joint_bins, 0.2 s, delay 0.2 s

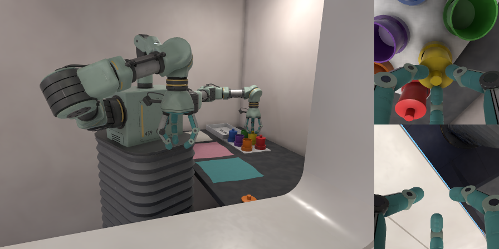R joints 111 34 -77 115 -111 131 129, 382 -131 1169, 0 0 -100, 0 100 0, 39, tips 0 -28 146, 24 14 146, -24 14 146. L joints 91 124 -89 79 -125 108 47, 48 761 972, 2 3 -100, -59 81 1, 27, tips 0 22 146, 18 -10 146, -19 -11 146. Torso joints 382. Base. Camera 919 -583 1396, -72 65 -24, 67 74 1

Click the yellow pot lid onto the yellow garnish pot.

128 128 128 128 128 128 128 71 128 128 128 128 128 128 128 128 128 128 128 128 128 128 128 128 87 128 127 128 125 130 129 128 128 128 128 128 128 128
